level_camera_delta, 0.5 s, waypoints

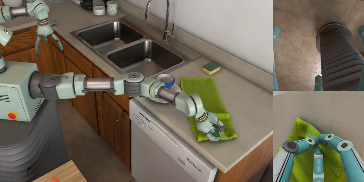R 368 892 812, 60 79 7, -79 61 -8, 2, tips 0 -8 147, 9 3 148, -8 4 148. L -516 806 1422, 0 100 0, 99 0 -12, 142, tips 0 82 147, 71 -41 147, -71 -41 147. Camera 936, 1 62 78, 100 -1 0

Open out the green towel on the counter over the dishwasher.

R501516469500501500537t500528481i464482468m536479467 L500500500500500500500
